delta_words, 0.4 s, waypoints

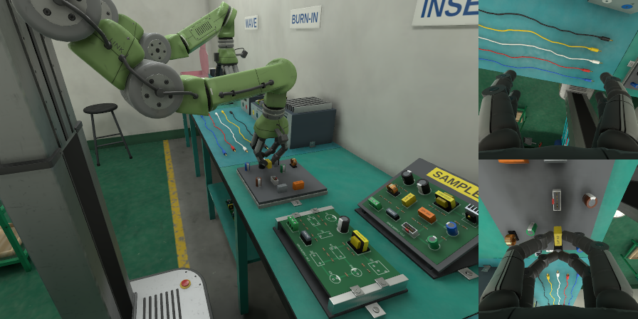R 73 352 719, -7 97 23, -95 0 -30, 7, tips 18 -12 146, 18 11 146, -18 6 144, -18 -6 144. L -52 211 1074, -1 100 0, 46 0 -89, 126, tips 18 74 147, 18 -74 147, -18 -74 147, -18 74 147. Base. Camera 1227, -1 44 90, 100 3 0

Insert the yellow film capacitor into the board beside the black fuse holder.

R right 17 up 24 near 58 ccw 18 close 7t500508497i500488495m500494497r500506497 L right 0 tipaway 0 B500500500
